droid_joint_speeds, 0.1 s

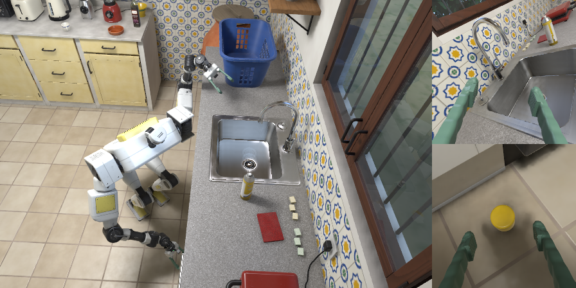R joints 75 23 -86 70 0 -37 -113, 619 -122 106, 50 19 -85, 37 -93 1, 95. L joints 139 140 -10 118 -62 48 -98, 296 537 1127, 98 -8 -15, -16 -77 -62, 85. Torso joints 22. Camera 1340 -581 2269, -47 48 -74, 68 73 4

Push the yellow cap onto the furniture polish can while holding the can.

[-0.01, -0.19, -0.06, -0.45, 0.18, 0.33, -0.04, 0.23, 0.00, 0.00, 0.00, 0.00, 0.00, 0.00, 0.00, 0.32, 0.000]
